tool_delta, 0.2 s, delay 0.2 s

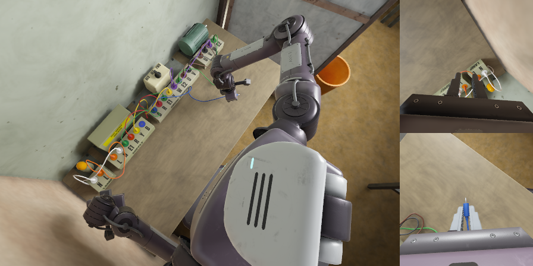R 219 1048 474, 38 92 13, 15 7 -99, 12. L -283 888 -25, -17 98 12, -97 -15 -17, 24. Base. Camera 1939, 4 97 25, 100 -5 0

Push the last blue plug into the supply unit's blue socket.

R435530427511458517488 L500500500 B500500500
